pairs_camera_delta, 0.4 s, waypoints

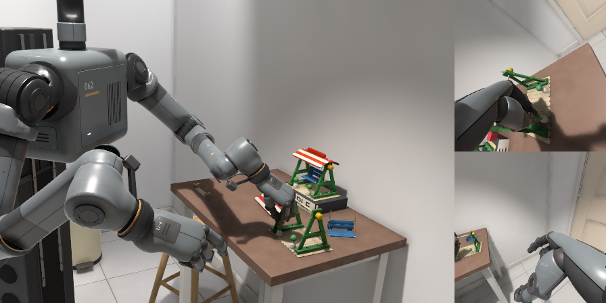R -55 175 747, 17 56 81, 95 13 -29, 50, tips 17 1 124, 28 92 125, 6 44 75, -13 40 67. L 147 191 1197, 10 81 57, -90 -17 41, 0, tips 16 -43 123, 24 -52 125, 6 -52 123, -13 -40 65. Base. Camera 579, 5 -96 -29

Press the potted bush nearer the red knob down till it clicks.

R: position x=+0 y=+0 z=+0 grip=+1 thumb thumb_x=+0 thumb_y=+0 thumb_z=-1 index index_x=+0 index_y=+1 index_z=+0 middle middle_x=+0 middle_y=+0 middle_z=+0 ring ring_x=+0 ring_y=+0 ring_z=+0 | L: position x=+1 y=+6 z=+2 rotation rx=-0.3 ry=+0.1 rz=-0.4 thumb thumb_x=+1 thumb_y=-3 thumb_z=-1 index index_x=+0 index_y=+3 index_z=-1 middle middle_x=+0 middle_y=-1 middle_z=+1 ring ring_x=+0 ring_y=+0 ring_z=-4 | base forward=+0 left=+0 turn_left=+0.0
